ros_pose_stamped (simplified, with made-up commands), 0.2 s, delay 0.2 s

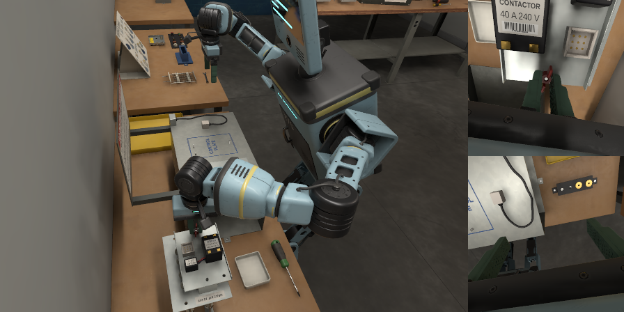R 364 -302 1141, -1 1 -100, 0 -100 -1, 110. L 540 319 996, 0 -1 -100, 99 -11 0, 13. Base. Camera 618 822 1715, -24 -71 -66, -96 27 6
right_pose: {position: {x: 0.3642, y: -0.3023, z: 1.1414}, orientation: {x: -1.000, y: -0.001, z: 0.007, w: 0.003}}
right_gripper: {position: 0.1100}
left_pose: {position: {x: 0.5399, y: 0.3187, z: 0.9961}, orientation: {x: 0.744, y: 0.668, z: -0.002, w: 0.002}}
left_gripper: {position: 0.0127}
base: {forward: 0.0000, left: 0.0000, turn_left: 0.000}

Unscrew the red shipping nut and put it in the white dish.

right_pose: {position: {x: 0.3641, y: -0.3014, z: 1.1425}, orientation: {x: -1.000, y: -0.001, z: 0.007, w: 0.003}}
left_pose: {position: {x: 0.5395, y: 0.3208, z: 0.9954}, orientation: {x: 0.349, y: 0.937, z: 0.001, w: -0.002}}
left_gripper: {position: 0.0000}
base: {forward: -0.0002, left: -0.0001, turn_left: 0.000}
